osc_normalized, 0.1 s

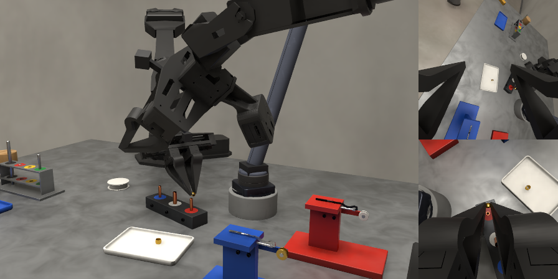R 137 15 69, -9 55 -83, 99 17 0, 7. L 261 209 227, 45 -63 -63, -50 -76 41, 66. Camera 340 694 321, -33 -92 -21, -94 33 -1

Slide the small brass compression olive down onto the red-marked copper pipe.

[0.018, -0.020, 0.020, -0.068, -0.001, -0.013, 1.00, 0.000, 0.000, 0.000, 0.000, 0.000, 0.000, -1.00]
